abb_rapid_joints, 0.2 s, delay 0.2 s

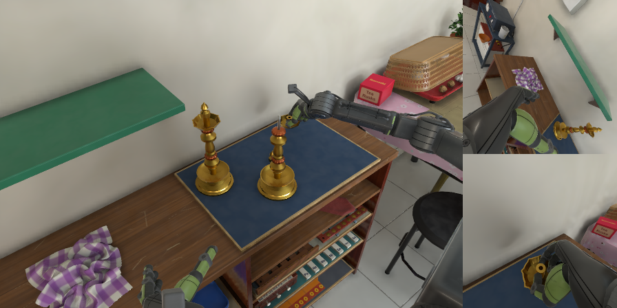R joints 57 44 -51 72 26 -65 103, 684 -395 83, 50 23 -83, 42 -91 0, 6, tips 18 31 107, 19 61 109, 6 44 67, -9 40 59, -21 40 54. L joints -11 67 46 140 -106 70 -55, 408 301 332, 61 -76 -24, -64 -65 41, 96, tips 15 12 123, 21 -106 124, 4 -106 125, -13 -107 122, -28 -104 102. Torso joints 377. Base. Camera 110 454 841, 54 -52 -66, -73 -68 -6
T_ROB_R: MoveAbsJ [57.3,44.1,-51.4,72.4,25.7,-64.6,102.8], vmax, fine, tool0;
T_ROB_R: g_MoveTo 5.9;
T_ROB_R: Set_thumb [18.4,31.3,106.8];
T_ROB_R: Set_index [19.0,60.8,108.5];
T_ROB_R: Set_middle [6.3,43.5,66.6];
T_ROB_R: Set_ring [-9.5,40.5,58.9];
T_ROB_R: Set_little [-21.1,40.1,53.5];
T_ROB_L: MoveAbsJ [-10.9,66.6,45.9,140.0,-106.2,69.9,-55.2], vmax, fine, tool0;
T_ROB_L: g_MoveTo 96.0;
T_ROB_L: Set_thumb [15.0,12.0,123.1];
T_ROB_L: Set_index [21.1,-105.6,124.2];
T_ROB_L: Set_middle [4.0,-106.2,125.3];
T_ROB_L: Set_ring [-12.6,-106.9,121.5];
T_ROB_L: Set_little [-28.2,-104.4,102.2];
Set_torso [377.2];
Set_base [0.0,0.0,0.0];

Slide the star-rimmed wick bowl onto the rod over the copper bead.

T_ROB_R: MoveAbsJ [57.9,52.0,-47.6,93.4,32.2,-77.4,101.5], vmax, fine, tool0;
T_ROB_R: g_MoveTo 0.0;
T_ROB_R: Set_thumb [19.5,47.7,97.4];
T_ROB_R: Set_index [21.9,43.8,97.8];
T_ROB_R: Set_middle [6.3,44.5,62.9];
T_ROB_R: Set_ring [-10.5,42.2,56.3];
T_ROB_R: Set_little [-21.1,41.0,52.2];
T_ROB_L: MoveAbsJ [-10.9,66.7,45.7,140.0,-106.3,69.9,-55.1], vmax, fine, tool0;
Set_base [-0.1,0.0,0.0];
